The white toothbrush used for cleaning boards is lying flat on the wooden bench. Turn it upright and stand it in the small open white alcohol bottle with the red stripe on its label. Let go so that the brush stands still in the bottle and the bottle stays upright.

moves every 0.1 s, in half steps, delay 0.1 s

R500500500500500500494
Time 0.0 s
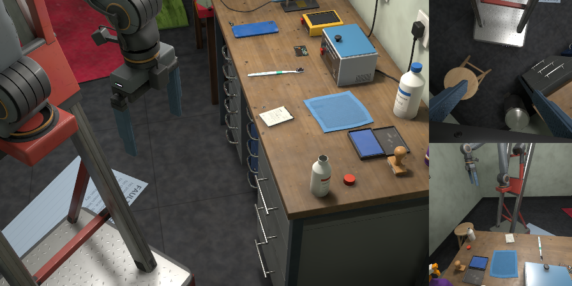C544 R461680446500600500558500582128e372577495

R507502515
R519508539500498500488
R530512564500496500500
R539516580500494500482
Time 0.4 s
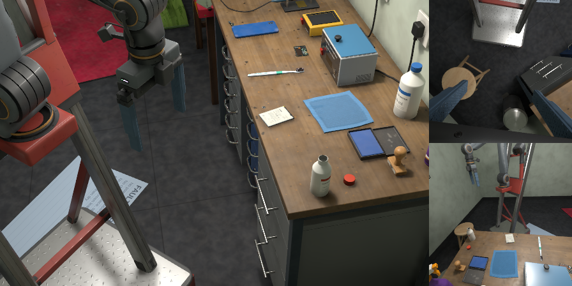C544 R463680450500600500557500582128e372577495

R542518590502494499500
R543522592502494499495
R543522592502494499500
R544522593503494500494
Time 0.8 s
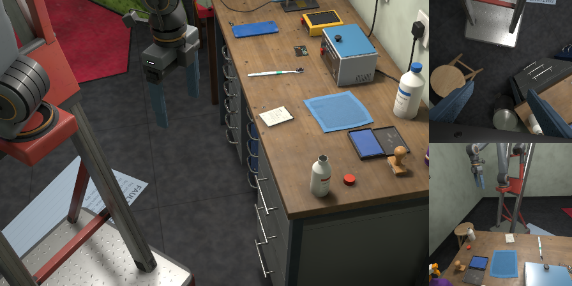C544 R473685471500600499553500585105e375577494

R544520596503494500500
R546522595502492499494
R546522595502492499500
R544524593502494499494
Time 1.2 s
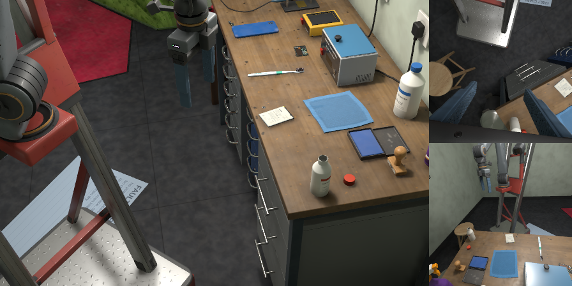C544 R481689489500600500549501587093e384577493

R544524593502494499500
R544524593503492500494
R544524593503492500500
R544526593502492499494
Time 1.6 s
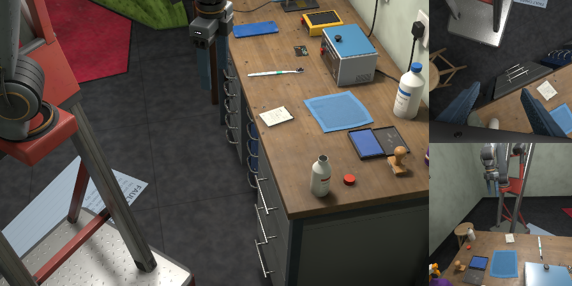C544 R492695512499600500544501590081e396579496

R544526593502492499500
R546528592502492499494
R545528590503492497500
R545530590503492497494
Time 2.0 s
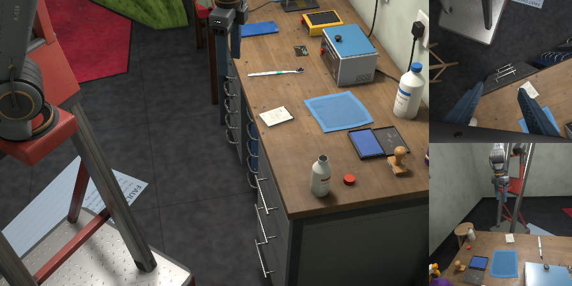C544 R502701533500600499539501592069e409583503

R543532592503492500500
R543532592501490502494
R545532590502490499500
R543534589502490499495
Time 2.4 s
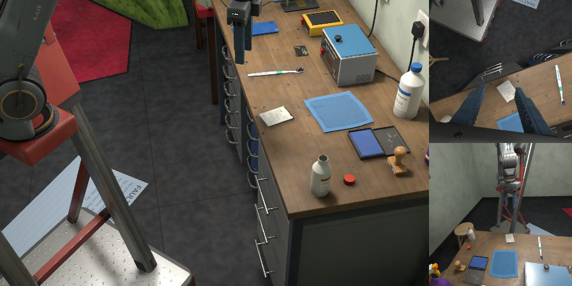C544 R510707550499600500533500594057e422590513

R541536589502490499500
R542540590502490499494
R542542587502490499500
R541544586502488499494
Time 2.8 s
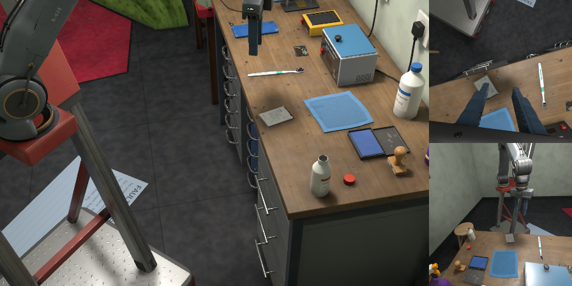C544 R520716572499600500525500597046e434600525

R540546584502486499500
R540552582502486499494
R539558580502486499500
R536562574502484499500
